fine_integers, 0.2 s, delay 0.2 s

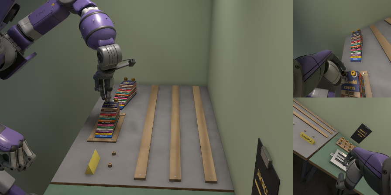R 349 -432 123, 0 0 -100, 100 0 0, 16, tips 17 25 107, 17 69 108, 6 44 74, -10 40 66. L 454 164 83, 0 2 -100, 47 -88 -2, 19, tips 15 -30 124, 24 -63 126, 7 -64 125, -10 -40 66. Base. Camera 706 -1086 558, -7 93 -35, 100 8 0
34866,-43184,12333,22216,22160,-36,1595,1711,2517,10667,1735,6856,10761,599,4369,7422,-1019,3988,6575,45432,16354,8314,-30321,-7591,-17,1891,1525,-2968,12443,2356,-6342,12574,658,-6375,12524,-982,-4023,6583,0,0,0

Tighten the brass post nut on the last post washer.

34849,-43150,12333,22217,22160,-28,1613,1709,2524,10701,1734,6787,10754,596,4368,7431,-1021,3987,6585,45383,16429,8224,-30372,-7351,72,942,1525,-3468,12443,2356,-5728,12576,658,-5875,12524,-981,-4023,6592,3,6,-1
